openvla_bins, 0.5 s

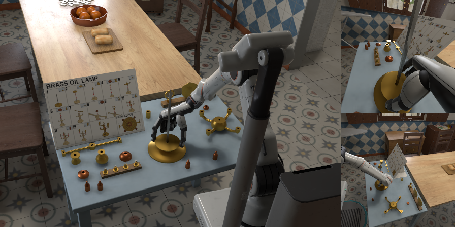R -11 123 1747, -14 96 23, -97 -18 17, 74, tips 23 4 177, 21 133 178, 9 64 89, -15 61 80, -31 59 72. Camera 1975, 5 -79 -62

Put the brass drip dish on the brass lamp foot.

130 118 129 128 128 128 146 128 113 128 127 147 128 128 128 128 128 128 128 128 128 128
